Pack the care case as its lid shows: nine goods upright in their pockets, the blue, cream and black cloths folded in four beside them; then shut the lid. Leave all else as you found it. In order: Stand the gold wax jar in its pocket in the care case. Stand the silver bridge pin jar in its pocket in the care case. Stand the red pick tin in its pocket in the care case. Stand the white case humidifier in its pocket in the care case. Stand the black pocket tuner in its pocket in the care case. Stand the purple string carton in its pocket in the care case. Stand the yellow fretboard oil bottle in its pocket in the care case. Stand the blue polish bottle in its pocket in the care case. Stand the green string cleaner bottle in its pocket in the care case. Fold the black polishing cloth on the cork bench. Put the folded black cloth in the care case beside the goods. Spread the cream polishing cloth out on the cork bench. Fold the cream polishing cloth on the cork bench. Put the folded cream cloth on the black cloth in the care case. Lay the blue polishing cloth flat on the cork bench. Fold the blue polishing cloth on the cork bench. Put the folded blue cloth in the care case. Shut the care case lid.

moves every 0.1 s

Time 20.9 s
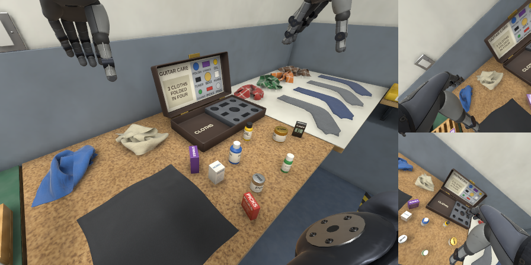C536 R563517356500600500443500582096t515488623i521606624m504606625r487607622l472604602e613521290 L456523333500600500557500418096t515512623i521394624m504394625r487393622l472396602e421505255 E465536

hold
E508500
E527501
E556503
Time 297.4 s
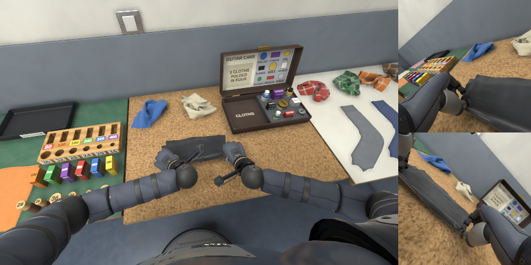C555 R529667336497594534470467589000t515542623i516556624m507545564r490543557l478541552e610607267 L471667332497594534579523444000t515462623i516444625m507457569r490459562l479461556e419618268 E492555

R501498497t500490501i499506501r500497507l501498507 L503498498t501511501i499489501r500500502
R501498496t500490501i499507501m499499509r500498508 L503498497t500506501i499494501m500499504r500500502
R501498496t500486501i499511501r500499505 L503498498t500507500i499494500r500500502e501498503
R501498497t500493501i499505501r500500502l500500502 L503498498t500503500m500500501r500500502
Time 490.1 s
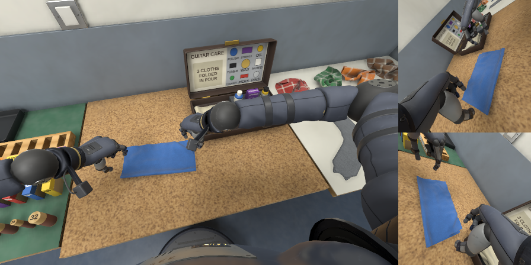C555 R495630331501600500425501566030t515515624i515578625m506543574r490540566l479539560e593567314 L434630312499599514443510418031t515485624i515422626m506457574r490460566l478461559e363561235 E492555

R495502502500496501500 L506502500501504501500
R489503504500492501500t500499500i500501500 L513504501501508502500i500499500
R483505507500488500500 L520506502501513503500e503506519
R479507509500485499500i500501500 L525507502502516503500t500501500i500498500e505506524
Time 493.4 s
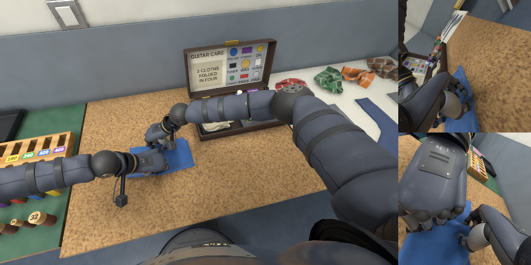C555 R460653337500600500400500505007t516531623i516563623m507543568r490540561l479540555e557576321 L464653313497597524404504471004t515467622i516439623m506456569r490460561l479460555e375578263 E492555

Rt499498501i499502501 Lt500505502i499496502l500500499
Rt499494501i499506501m500500502r500500502l500500502 Lt500508502i499493502m500500502r500500502l500500502
Rt499490502i499510502m500501504r500500504l500500504 Lt500511502i499490501m500499504l501502503
Ri499510501r500500504l500499503 Lt500511502i499491501m500499504
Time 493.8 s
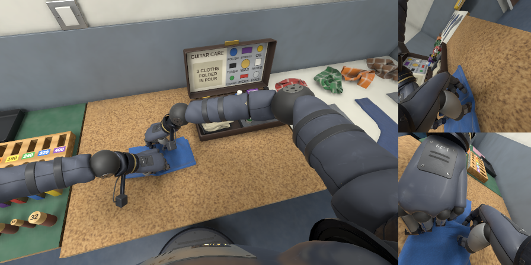C555 R460653337500600501400500505016t515525624i515568625m507544571r490540564l479539557e557576322 L464653313497597524404504471015t514473623i515430625m506456571r490460563l479461557e375578263 E492555

Rt500491501i499509501m499501503l500499503 Lt500511501m500500502r500500502l500501502
Rt501493500i500507501r500500502l500500502 Lt501510501m500500502r500500502
Rt501493500m500500502 Lt501509501r500500502
Rt501498500m500499502 Lt502505501i500501500m500500502r500499502l500499502
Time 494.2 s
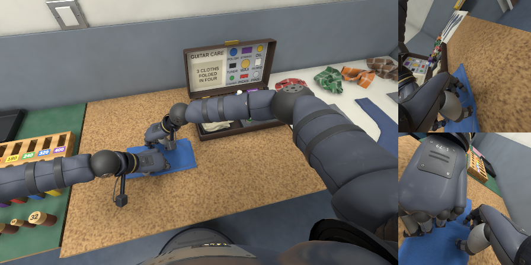C555 R460653337500600501400500506026t515518624i515574625m506544573r490540566l478539560e557576322 L464653313497597524404504471024t514480624i515426625m506456573r490460565l479462558e375578263 E492555

Rt500505500i500498500 Lt502497500i501504499l500499501
Rt501515498i501488498m500500498r500501498l501500498 Lt502490499i501509499m500500498r500499499l500499499
Rt501524495i502479495m500500497r500500497 Lt502485497i501513497m500500497r500500497l501500497
Rt502525493i503476493m500500497r500500497l501500497 Lt502484497i501512497m500500497l501500497
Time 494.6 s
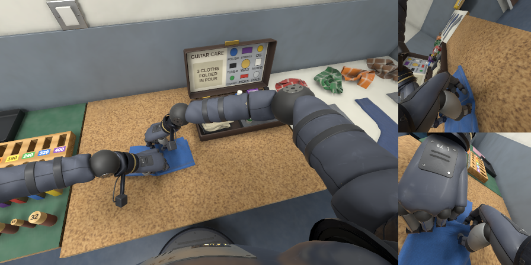C555 R461653337500600500400500505000t516536622i517559622m506544572r490540564l479539558e557576321 L463653313497597524404504471008t515470623i516437623m506456572r490459564l479461557e375578263 E492555

Rt501515496i502486496m500500497r500500497 Lt502487497i501510497m500500497r500500497
Rt500504500i500497500m500500497r500500497l501500497 Lt501494499i500505499m500500497r500500497l501499498
Rt499500501i499501501m500500497r500500497 Lt500503502i499497502m500500497l500499498
Rt499499501i499502501l500500498 Lt499507503i499493503m500500497r500500497l500500498
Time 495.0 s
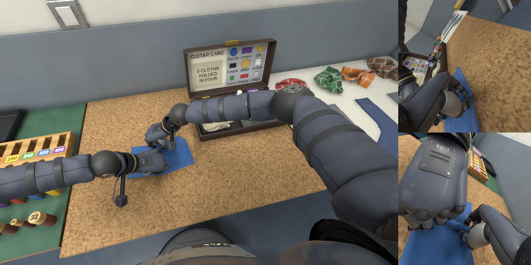C555 R461653337500600500400500506000t516539622i517556622m506544569r490540561l479539555e557576321 L463653313497597524404504471000t516463622i516443622m507456568r490460561l479460555e375578263 E492555

Rt499496501i499503501m500500501r500500501l500500501 Lt499504502i499496502r500499498l500499499
Rt499492502i499507502m500500502l500500503 Lt500502501m500500499
Rt499489502i498509502m500501504r500500502l500499503 Li500501500m500500501r499499500
Rt500490502i499508502r500500502l500500502 Lm500500502r499500501l500501501
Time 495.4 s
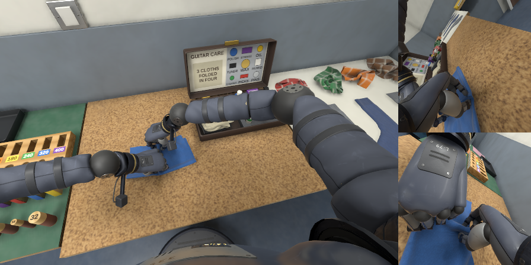C555 R461653337500600501400500506006t515532623i516563624m506544571r490540562l479539557e557576321 L464653313497597524404504471003t515465623i516439624m507456567r490459559l479459554e375578263 E492555

Rt500491502i499507502m500500502r500500502l500500502 Lt500502501i500500501r500500502l500501502
Rt500498501i499504501m500499503r500500503l500500502 Lm500500502
Rt500507499i500496499m500499501l500500501 Lt500503501i500499500m500500502r500500502l500500502
Rt501515496i501489497m500500498r500501498l500501498 Lt500504501i499498500m500500502r500501503
